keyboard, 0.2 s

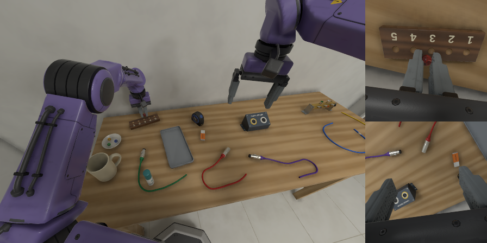R 194 237 315, 0 100 0, -98 0 21, 94. L -211 496 537, -1 100 1, -96 0 -29, 14. Base. Camera 552, 0 72 69, 100 0 0

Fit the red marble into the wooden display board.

L> d22 f3 w10 e1 x5
